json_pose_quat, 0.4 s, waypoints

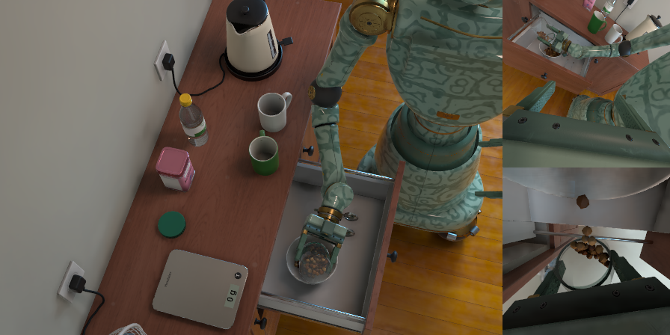R 599 -266 169, 99 -9 -8, 6 95 -30, 81. L 359 89 437, -9 -77 -63, -96 -11 27, 110. Camera 1108 -139 1808, -41 -20 -89, -28 96 -9
{"right": {"position": [0.599, -0.266, 0.169], "rotation": [0.665, -0.079, 0.731, -0.132], "gripper": 0.081}, "left": {"position": [0.359, 0.089, 0.437], "rotation": [0.366, 0.711, -0.557, 0.225], "gripper": 0.110}}

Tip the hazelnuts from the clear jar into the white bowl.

{"right": {"position": [0.597, -0.268, 0.173], "rotation": [0.682, -0.037, 0.724, -0.094], "gripper": 0.078}}
